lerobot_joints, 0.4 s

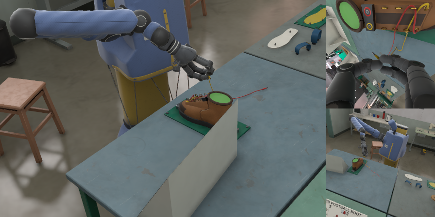R joints 134 51 -116 128 -38 7 -26, 694 -60 968, 40 59 -70, -79 -17 -59, 0, tips 0 -7 158, 15 6 160, -15 10 159. Torso joints 406. Base. Camera 1942 -880 1911, -73 35 -59, 49 87 -9
{"j1.pos": 133.5, "j2.pos": 50.9, "j3.pos": -116.0, "j4.pos": 128.4, "j5.pos": -37.7, "j6.pos": 6.6, "j7.pos": -25.8, "grip.pos": 0, "thumb_x.pos": 0.0, "thumb_y.pos": -6.7, "thumb_z.pos": 157.9, "index_x.pos": 15.2, "index_y.pos": 6.5, "index_z.pos": 160.2, "middle_x.pos": -15.2, "middle_y.pos": 10.3, "middle_z.pos": 159.0, "t1.pos": 405.5, "forward.pos": 0.0, "left.pos": 0.0, "turn_left.pos": 0.0}

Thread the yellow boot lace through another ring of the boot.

{"j1.pos": 129.4, "j2.pos": 64.1, "j3.pos": -117.3, "j4.pos": 129.8, "j5.pos": -31.1, "j6.pos": 4.1, "j7.pos": -11.9, "grip.pos": 0, "thumb_x.pos": 0.0, "thumb_y.pos": -5.4, "thumb_z.pos": 157.1, "index_x.pos": 15.2, "index_y.pos": 4.5, "index_z.pos": 158.7, "middle_x.pos": -15.2, "middle_y.pos": 10.1, "middle_z.pos": 158.9, "t1.pos": 405.9, "forward.pos": 0.0, "left.pos": 0.0, "turn_left.pos": 0.0}
